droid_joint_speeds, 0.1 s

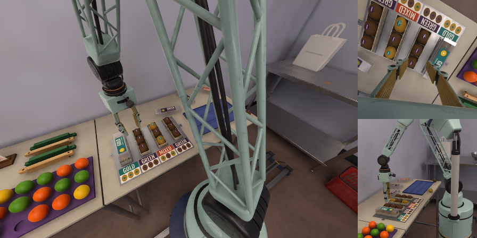R joints -19 20 127 2 33 0, 557 186 977, 0 2 -100, -30 95 2, 68. Torso joints 63. Base. Head -30 46. Camera 50 170 1493, 60 -35 -72, -50 -87 0

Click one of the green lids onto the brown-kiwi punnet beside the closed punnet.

[0.39, 0.04, -0.07, 0.07, 0.05, -1.19, 0.61, 0.000, 0.000, 0.000, 0.00, 0.00, 0.00]
